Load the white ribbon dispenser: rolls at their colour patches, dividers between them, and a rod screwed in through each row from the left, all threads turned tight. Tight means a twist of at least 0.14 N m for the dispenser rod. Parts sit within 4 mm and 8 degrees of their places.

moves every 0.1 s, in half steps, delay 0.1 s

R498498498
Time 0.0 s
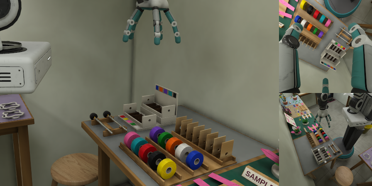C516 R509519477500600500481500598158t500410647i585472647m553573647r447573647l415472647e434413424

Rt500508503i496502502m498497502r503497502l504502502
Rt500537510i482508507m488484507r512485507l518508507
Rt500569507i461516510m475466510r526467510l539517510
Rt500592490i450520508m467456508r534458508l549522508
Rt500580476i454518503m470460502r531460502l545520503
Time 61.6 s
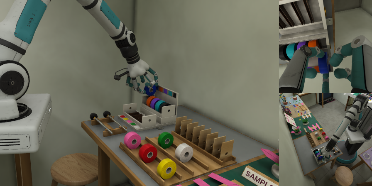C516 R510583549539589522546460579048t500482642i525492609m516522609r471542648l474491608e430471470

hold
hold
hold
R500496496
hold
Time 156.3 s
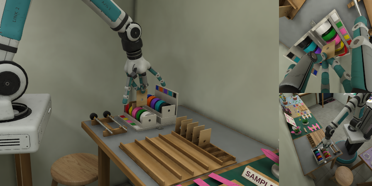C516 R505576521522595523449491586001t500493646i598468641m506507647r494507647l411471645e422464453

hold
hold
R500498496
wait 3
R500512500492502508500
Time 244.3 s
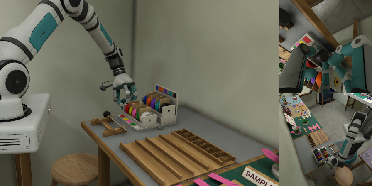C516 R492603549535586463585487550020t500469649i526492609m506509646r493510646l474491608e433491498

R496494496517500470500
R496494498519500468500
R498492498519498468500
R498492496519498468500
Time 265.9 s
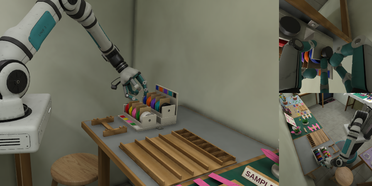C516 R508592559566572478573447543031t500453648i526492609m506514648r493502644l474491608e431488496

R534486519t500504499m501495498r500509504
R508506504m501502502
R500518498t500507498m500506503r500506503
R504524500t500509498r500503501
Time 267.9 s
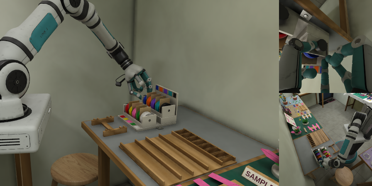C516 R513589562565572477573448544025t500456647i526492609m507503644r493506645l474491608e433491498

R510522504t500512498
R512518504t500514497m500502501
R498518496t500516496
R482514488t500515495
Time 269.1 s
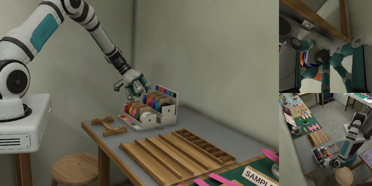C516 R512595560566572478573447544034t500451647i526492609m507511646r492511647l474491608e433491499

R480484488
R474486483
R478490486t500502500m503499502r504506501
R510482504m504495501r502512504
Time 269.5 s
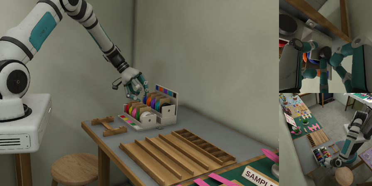C516 R509592559566572478572447544028t500457647i526492609m506513647r491501643l474491608e431489497

R542474521m505491500r502512504
R536486517m501495499r499504502
R508506502m498500499r499500500
R500520498t500505499m497503499r499498500
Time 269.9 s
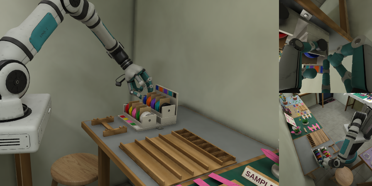C516 R514589562565572477573448543030t500456647i526492609m511506647r494512647l474491608e433491498

R504526500t500507499
R512522504t500509499m499502500
R512518504t500512498
R496518496t500515497
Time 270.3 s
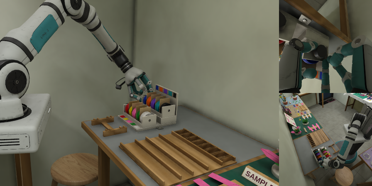C516 R514593562565572477573448544029t500457647i526492609m508509646r493510647l474491608e434493499

R480516486t500515496
R478500486t500510496
R482484490t500499498r500499499
R484476490t500489501r499494497
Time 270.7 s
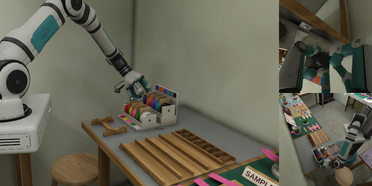C516 R513597561566572477573447544022t500470645i526492609m508509647r493512648l474491608e434493499

R480476488t500483502m496497498r498491496
R476482485t500487503m494494496r498489495
R480486486t500496502m494492495r500490496
R512478504t500503501m496489494r502497499
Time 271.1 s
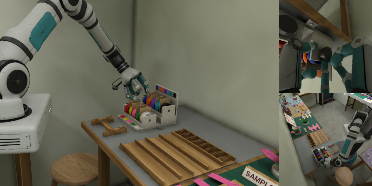C516 R510593559566572478573447544031t500458645i526492609m508514649r491508646l474491608e431489497

R541474523m498486493r502504502
R534488519t500503500m501495498r501507503
R508508502m502502502
R500518498t500506499m501506503r501504501
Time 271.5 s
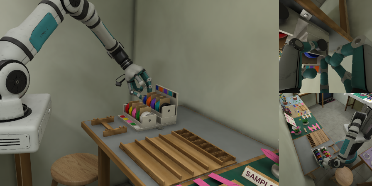C516 R514589561565572477573448543024t500456647i526492609m506503643r492506645l474491608e433491498

R504524500t500509498m501506503
R512522504t500511498
R512518504t500513497
R498518496t500516496
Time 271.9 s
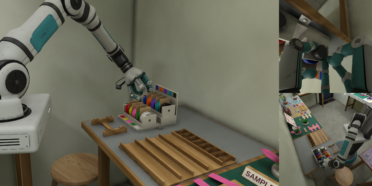C516 R514593561565572477573448544028t500457647i526492609m507508646r492510647l474491608e434493499

R480514486t500516495
R478500486t500510496
R482484490t500500499r500499500
R484476490t500489502r499494499
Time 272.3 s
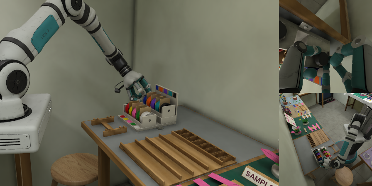C516 R512597560566572478573447544022t500471644i526492609m508510647r493513648l474491608e434493499

R480474488t500481503m497497498r499489497
R476480483m495494496r499487496
R478488486t500495502m494492495r499488495
R512480506t500504500m495489494r500493496
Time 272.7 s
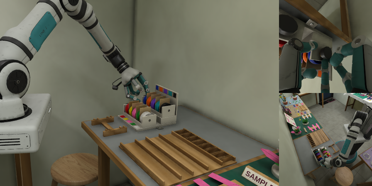C516 R510593559566572478573447544031t500457646i526492609m508513648r492508647l474491608e431489497

R541474523t500506500m497486493r501504501
R534486519m500494497r501509503
R508508502t500502500m502502502
R500518498t500506499m501506503r501506502
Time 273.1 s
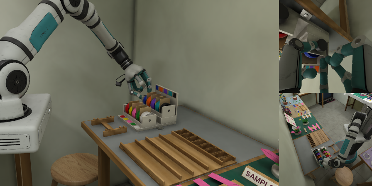C516 R514589561565572477573448543024t500456647i526492609m505503643r492504645l474491608e433491498

R504524500t500509499m501506503
R510522504t500511498
R512518504t500514497
R498518496t500516496
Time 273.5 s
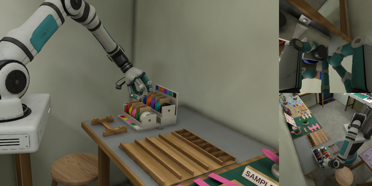C516 R514594562565572477573448544028t500457647i526492609m507508646r492509647l474491608e434493499

R480516488t500516495r501500500
R478500486t500510496
R484484490t500499499
R490484492t500488501r500494497
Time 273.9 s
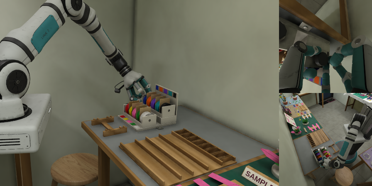C516 R512597561566572478573447544022t500471644i526492609m508510647r493513648l474491608e434493499

Rt500482502m497498498r499490496
Rt500483503m495495497r498488495
Rt500495502m494493495r498487494
R494498494t500504501m494492494r499486494
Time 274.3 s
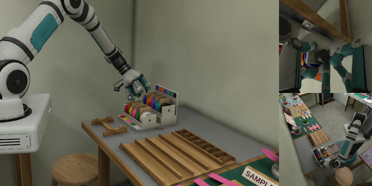C516 R512595560566572478573447544033t500454646i526492609m508512648r493512647l474491608e433491499

R488492490m495492494
R482486486
R474486483
R474492483
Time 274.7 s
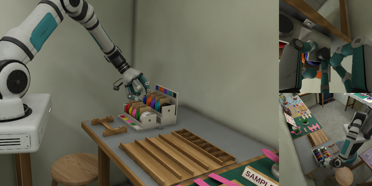C516 R511593560566572478572447544027t500458647i526492609m505510646r491506645l474491608e432490497

R496498502t500501500m504496501r503511504
R520502518498502502500m506492500r502512505
R522506518496500510500m507493501r501510504
R512504506492500518500m503497500
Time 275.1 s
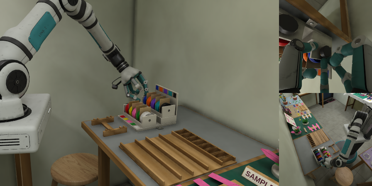C516 R510592560566572477573447543026t500459647i526492609m508509647r493506645l474491608e432490498

R506502496487500524500m498502500
R506504496485498530500m497504500
R506508498485498532500m495505500
R506508498487500530500m494505499
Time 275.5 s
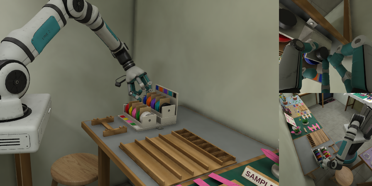C516 R512594561553580471580465548028t500459647i526492609m509508647r493510647l474491608e436495500

R504506498489500528500m495504499
R502502498490500522500m499501499
R502500498494500512500m501498500
Rr501499500
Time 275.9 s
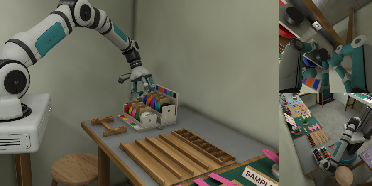C516 R513596561536586463585486550029t500459647i526492609m505513647r492510647l474491608e442503503

Rm501498500
hold
Rt500511500m495492496r499501500
Rt500511501m493490493r507490493
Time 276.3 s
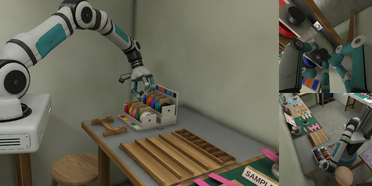C516 R513596561535586462585488551028t500459647i526492609m508510647r493510647l474491608e442504503

Rt500511500m493490493
Rt500512499m492490493
Rt500514498m492491493
Rt500515497
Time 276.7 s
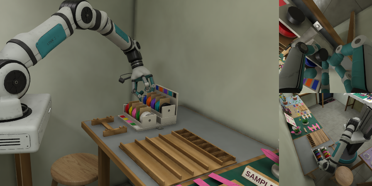C516 R513596561534586462586488550020t500466649i526492609m506508646r493508646l474491608e442504503

Rt500519495
Rt500523491
Rt500524489
hold
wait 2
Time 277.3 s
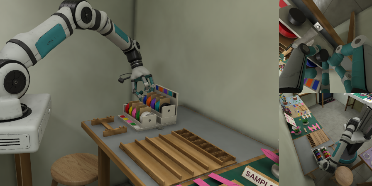C516 R513596561534586462586488550020t500469650i526492609m505509646r493510647l474491608e442504503

R500496498508498486500
R498496496515498474500
R498494496517500470500
R498494496519500468500
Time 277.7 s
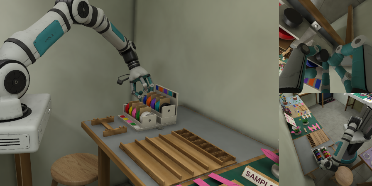C516 R512595561544584467583476550021t500469649i526492609m506510647r493511647l474491608e440499502

R498494496519500468500
R498494496519500468500
R498494496519500468500
R498494496519498468500
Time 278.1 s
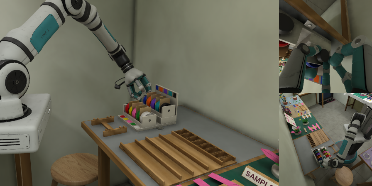C516 R512595560559577476577455545021t500470649i526492609m507511647r494512647l474491608e435492498

R498494498519498466500
R498494498519500466500
R498494498519500468500
R498492498517498470500
